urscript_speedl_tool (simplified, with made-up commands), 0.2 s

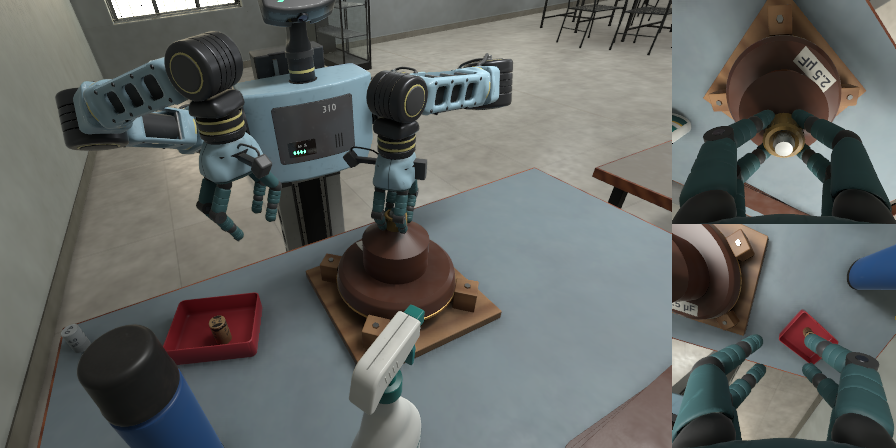R -164 313 468, 0 100 0, -71 0 -70, 42, tips 19 -29 131, 19 29 131, -19 29 131, -19 -29 131. L 74 395 551, 0 100 0, 41 0 91, 16, tips 20 15 130, 19 -17 131, -19 -16 130, -19 16 131. Base. Camera 1459, -5 58 81, 100 9 0

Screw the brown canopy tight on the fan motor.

right: speedl(in_tool([0.000, 0.000, 0.000, 0.00, 0.00, 0.00]), a=5)
right: rq_move(159)
right: set_thumb([0.000, 0.000, 0.000])
right: set_index([0.000, 0.000, 0.000])
right: set_middle([0.000, 0.000, 0.000])
right: set_ring([0.000, 0.000, 0.000])
left: speedl(in_tool([0.000, 0.000, 0.000, 0.00, 0.00, 0.00]), a=5)
left: rq_move(252)
left: set_thumb([0.000, 0.000, 0.000])
left: set_index([0.000, 0.000, 0.000])
left: set_middle([0.000, 0.000, 0.000])
left: set_ring([0.000, 0.000, 0.000])
set_base([0.000, 0.000, 0.00])
